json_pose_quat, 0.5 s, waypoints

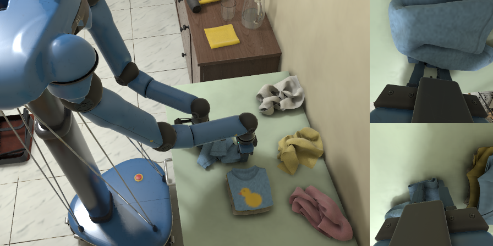R 567 -116 817, 0 1 -100, 0 -100 -1, 32. L 411 -21 814, 0 1 -100, -36 -93 -1, 31. Base. Camera 297 -898 2172, 4 58 -81, 99 -13 -5
{"right": {"position": [0.567, -0.116, 0.817], "rotation": [0.003, -1.000, -0.001, -0.001], "gripper": 0.032}, "left": {"position": [0.411, -0.021, 0.814], "rotation": [0.003, -0.984, 0.181, -0.001], "gripper": 0.031}, "base": [0.000, 0.000, 0.000]}

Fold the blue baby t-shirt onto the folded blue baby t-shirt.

{"right": {"position": [0.566, -0.117, 0.814], "rotation": [0.000, -1.000, 0.000, 0.000], "gripper": 0.012}, "left": {"position": [0.412, -0.021, 0.814], "rotation": [0.000, -0.984, 0.176, -0.002], "gripper": 0.011}, "base": [0.000, 0.001, 0.000]}
